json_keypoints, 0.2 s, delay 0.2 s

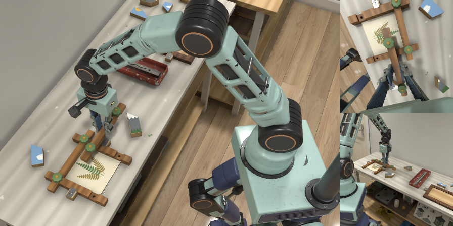R 482 -190 878, 0 1 -100, 83 -56 0, 21. Base. Camera 401 525 1930, -10 -58 -81, -99 14 2
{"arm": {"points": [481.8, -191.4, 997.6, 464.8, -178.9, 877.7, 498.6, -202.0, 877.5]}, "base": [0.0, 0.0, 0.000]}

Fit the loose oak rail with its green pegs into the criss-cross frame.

{"arm": {"points": [484.2, -96.7, 995.4, 475.0, -90.0, 875.5, 491.7, -101.0, 875.3]}, "base": [-0.2, 0.0, 0.000]}
